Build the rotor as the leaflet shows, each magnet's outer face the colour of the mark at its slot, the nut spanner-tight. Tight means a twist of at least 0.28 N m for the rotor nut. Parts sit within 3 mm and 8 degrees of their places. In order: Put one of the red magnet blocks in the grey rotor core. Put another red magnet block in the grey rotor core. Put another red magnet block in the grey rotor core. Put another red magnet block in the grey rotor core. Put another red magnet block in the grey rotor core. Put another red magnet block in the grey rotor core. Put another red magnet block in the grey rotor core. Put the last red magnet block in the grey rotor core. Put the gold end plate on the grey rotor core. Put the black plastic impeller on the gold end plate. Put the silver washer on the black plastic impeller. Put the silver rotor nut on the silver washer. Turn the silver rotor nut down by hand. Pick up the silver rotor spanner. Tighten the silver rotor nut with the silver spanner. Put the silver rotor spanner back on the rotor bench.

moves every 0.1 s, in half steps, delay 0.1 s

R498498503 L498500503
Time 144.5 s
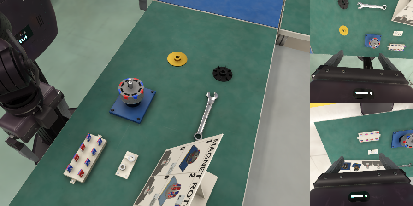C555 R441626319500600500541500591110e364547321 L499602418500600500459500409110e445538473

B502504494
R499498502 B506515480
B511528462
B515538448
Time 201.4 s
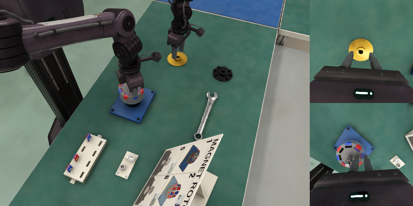C555 R481673385500600499540499408015e424577343 L525693453500600500442500418048e503597519

R439482431502474501500
R423492412500470500500
R418502406500466500500e412488444
R418510406500466500500e409492451
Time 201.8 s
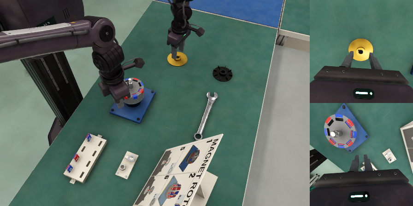C555 R465671367500600500560500420015e406573330 L525692453500600500442500418048e503597519

R419514407500466500500
R421520408500466500500
R420524405499466502500
R419528407499466502500e407538468
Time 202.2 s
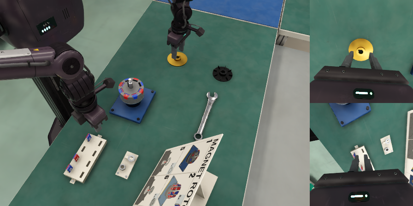C555 R448675346500600500578500438015e385575321 L525692453500600500442500418048e503597519

R421534408500466500500
R426544414500468500500e415550481
R435548426499472502500e433552486
R458548452499482502500e463546490
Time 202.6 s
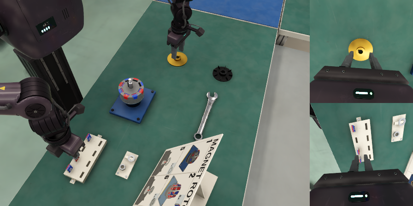C555 R432685328500600501591500458015e365587317 L525692453500600500442500418048e503597519

R479544478497490500500e490536493
R495530494
R499516502
hold
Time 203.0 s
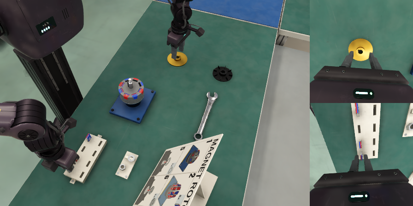C555 R430692325500600500593500462015e363592316 L525692453500600500442500418048e503597519

hold
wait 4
R500500500
hold
R499498502
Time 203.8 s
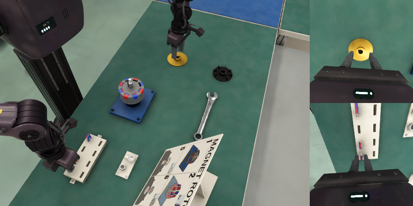C555 R430692325500600499592500462015e364592316 L525692453500600500442500418048e503597519

hold
hold
R499500502500500500485
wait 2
R497498500
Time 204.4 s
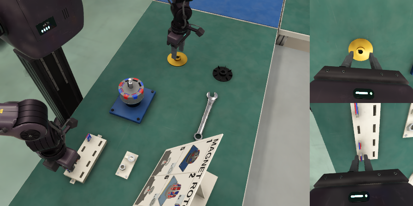C555 R430692325500600500592500462014e364592315 L525692453500600500442500418048e503597519

hold
hold
hold
hold
R497484500
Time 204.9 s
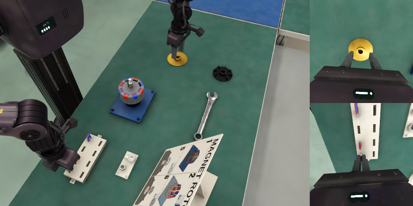C555 R430692325500600500592500462004e364592316 L525692453500600500442500418048e503597519

R497466500
R497450500
R499438504
R510424517500496500500
